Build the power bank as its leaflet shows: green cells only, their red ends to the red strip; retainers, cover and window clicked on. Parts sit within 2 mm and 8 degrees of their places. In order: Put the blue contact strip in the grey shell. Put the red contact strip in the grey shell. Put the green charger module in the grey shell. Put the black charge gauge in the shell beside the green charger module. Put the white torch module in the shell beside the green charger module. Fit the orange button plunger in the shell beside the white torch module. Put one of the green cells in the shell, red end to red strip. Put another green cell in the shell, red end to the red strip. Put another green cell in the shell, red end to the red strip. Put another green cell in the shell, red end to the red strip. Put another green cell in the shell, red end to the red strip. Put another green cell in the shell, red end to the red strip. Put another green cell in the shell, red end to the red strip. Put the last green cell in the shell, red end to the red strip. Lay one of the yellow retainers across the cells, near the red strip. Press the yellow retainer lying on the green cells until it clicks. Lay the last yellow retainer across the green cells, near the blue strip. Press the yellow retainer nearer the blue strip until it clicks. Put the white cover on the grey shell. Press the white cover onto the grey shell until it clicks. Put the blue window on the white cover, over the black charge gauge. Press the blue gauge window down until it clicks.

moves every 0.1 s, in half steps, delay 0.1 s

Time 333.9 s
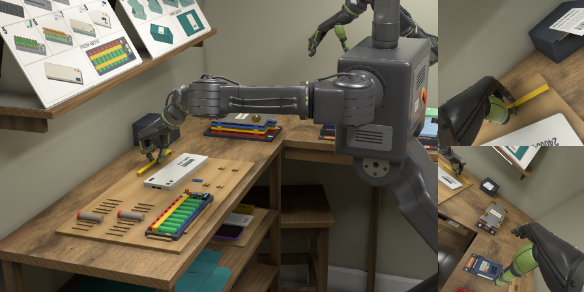C521 R586617755501600500410500544096t515488623i521606624m504606625r487607622l472604602e662620758 L451676694495600502593506463000t515465624i517443625m506456568r490460559l479461554e492609610

L521458416m500500497l500499499e491464416
L527470395m500500497r499499499l500499499e496468399
L530486387e503484390
L530498385e512492388
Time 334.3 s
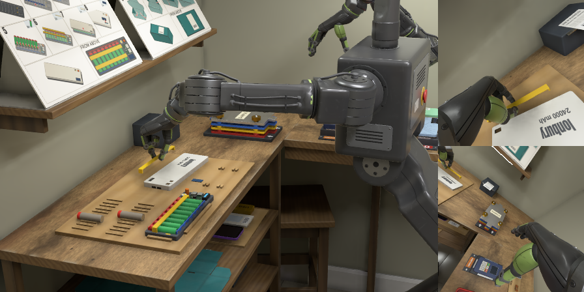C521 R586617754501600500410500544096t515488623i521606624m504606625r487607622l472604602e662620758 L454668679494600502593507463001t515465624i517443625m506456564r490459557l479460552e491602593

L530498385t502490497m500499499r500499499l500499499e520494387
L531498386e529496389
L530500385
L530500385
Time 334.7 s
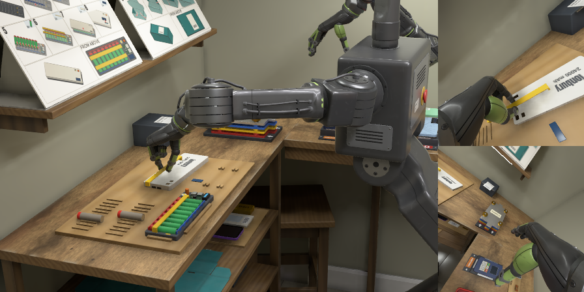C521 R586617754501600500410500544096t515488623i521606624m504606625r487607622l472604602e662620758 L461667654494600502593507463001t515465624i517443625m507455563r490458556l478459551e495601569

L530498385
L531500386
L530500387
L528502391500502500500
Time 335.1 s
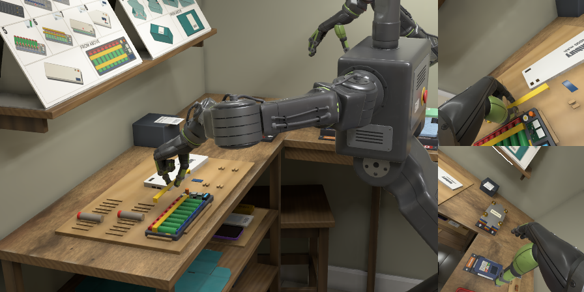C521 R586617754501600500410500544096t515488623i521606624m504606625r487607622l472604602e662620758 L467668629494600502593506463001t516465624i517443625m507455563r490458556l478458551e508604545

L525510394
L523514410
L517510438
L508504466
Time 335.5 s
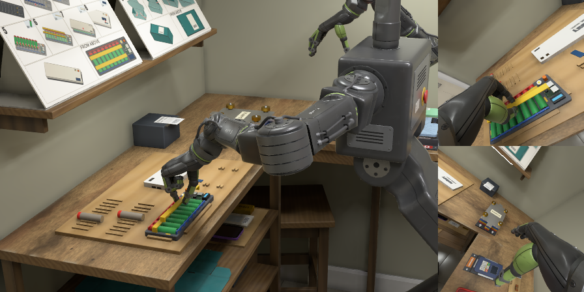C521 R586617754500600500410500544096t515488623i521606624m504606625r487607622l472604602e662620758 L473670607494600502592507463001t516465624i517443625m507455563r490458556l478459551e528609526

hold
hold
hold
hold
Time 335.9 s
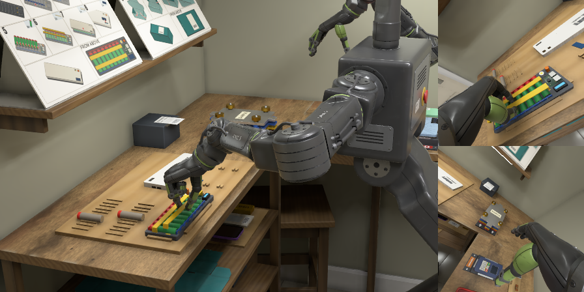C521 R586617754500600500410500544096t515488623i521606624m504606625r487607622l472604602e662620758 L474670602494600502592507462001t516465624i517443625m507455563r490458556l478458551e533610524

hold
hold
L499500502
hold
hold
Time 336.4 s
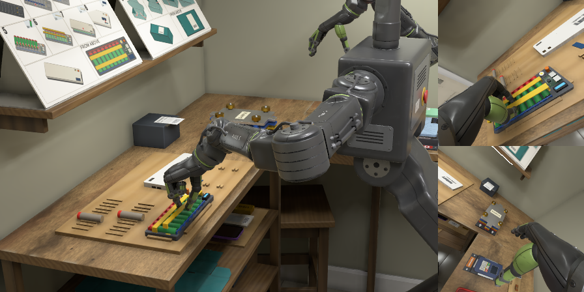C521 R586617754501600500410500544096t515488623i521606624m504606625r487607622l472604602e662620758 L474670603494600502593506463001t516465624i517443625m507455563r490458556l478459551e533610524

L499500502
hold
hold
L498500499
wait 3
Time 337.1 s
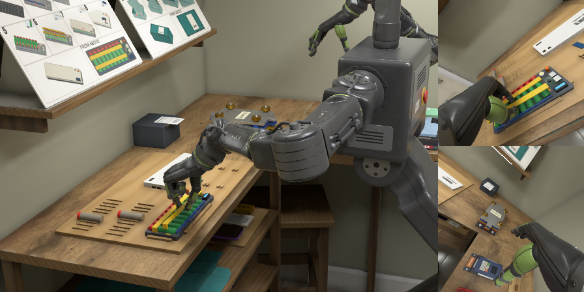C521 R586617754501600500410500544096t515488623i521606624m504606625r487607622l472604602e662620758 L474670603494600502593506463001t516465624i517443625m507455563r490458556l478459551e533610524

L499508502497496498500
L499514502494490495500
L499514502
L500508500t502489496r500499500
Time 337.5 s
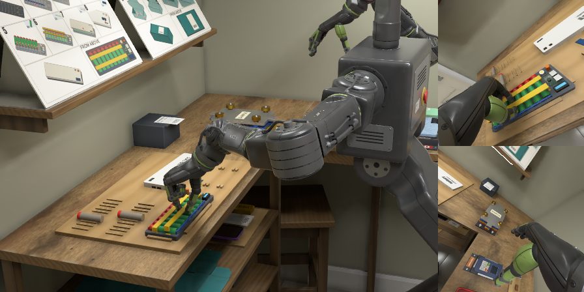C521 R586617754500600500410500544096t515488623i521606624m504606625r487607622l472604602e662620758 L474672603496600499594504466001t516465624i517443625m507455563r490458556l478458551e530610525

L498502499
hold
hold
hold
Lt501495499i500505499
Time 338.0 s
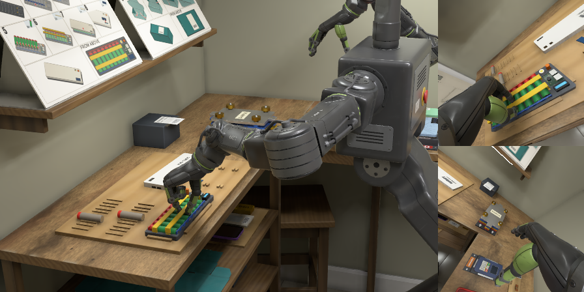C521 R586617754500600500410500544096t515488623i521606624m504606625r487607622l472604602e662620758 L474673603496600499594503467001t516464624i517442625m507455563r490457556l478459551e530610526

Lt500500501i500501500
Lt500502500i500498500
Lt500502499
Lt500501499
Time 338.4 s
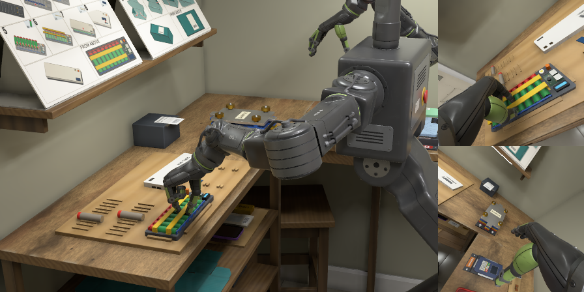C521 R586617754501600500410500544096t515488623i521606624m504606625r487607622l472604602e662620758 L474673603496600499594504467004t516466624i516441625m507455562r490457556l478459551e530610526

Li500499500
L500496500500502497500i500499500m500500502r500501502l500501501
L500490500501506496500t499501501i499498500m500501505r500503503l500501503
L497488500502506494500t499498501i499504500m500501511r500502510l501502509
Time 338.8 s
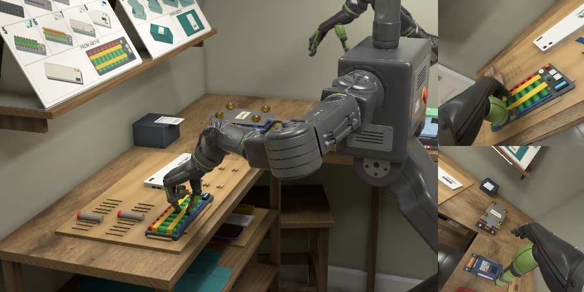C521 R586617754501600500410500544096t515488623i521606624m504606625r487607622l472604602e662620758 L474673603497600499594502465005t516467623i516439625m507455564r490458557l478459551e530610526

Li499504500
Lt500495500i501505500
Lt500495500i501505500r500500501
Lt500496500i501505500
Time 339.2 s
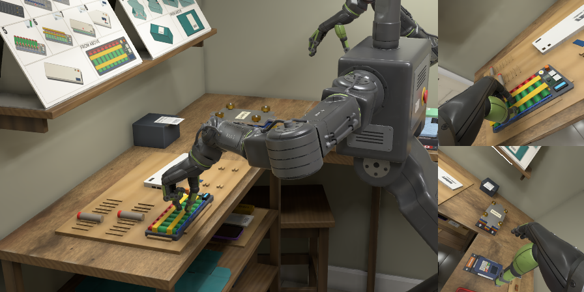C521 R586617754501600500410500544096t515488623i521606624m504606625r487607622l472604602e662620758 L474671603499600500593501463000t515464624i516443625m507456574r490459566l479461560e530609525

Lt500496500i500505500
Lt500496500
Lt500498499i500503499
L500498500t500492497i501509497m500500499r500500499l500500499
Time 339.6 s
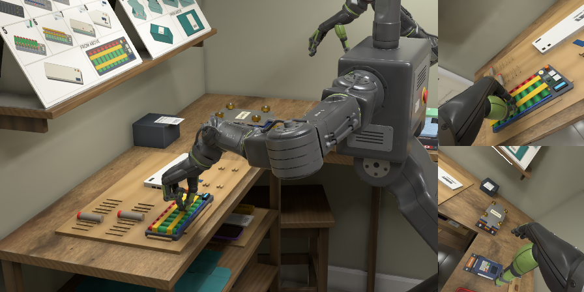C521 R586617754501600500410500544096t515488623i521606624m504606625r487607622l472604602e662620758 L474671603499600500593501463000t515460625i516448626m507456574r490460566l479461560e530609525

Lt500493498m500500497r500500497l500500497
Lt500495499i501505499
Lm500500497r500500497l501500497
Li501505498m500500497r500499497l500499498
L500502500i501503499r500499498
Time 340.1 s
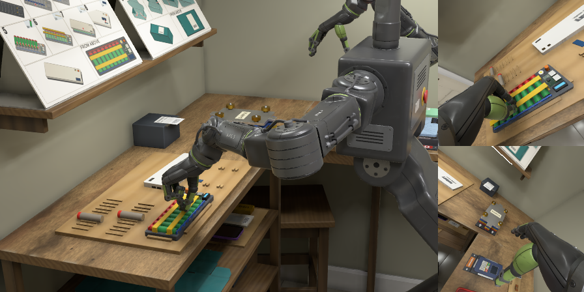C521 R586617754501600500410500544096t515488623i521606624m504606625r487607622l472604602e662620758 L474671603499600500593501463000t515460625i517449625m507456571r490460563l479461557e530609525

L500508500t500496499i500499500m500500501r500500501l500500501
L502514501t500497499m500501503r500501503l500501502
L502518501m500500504r500501503l500501503
L503522500t501496499r500500503
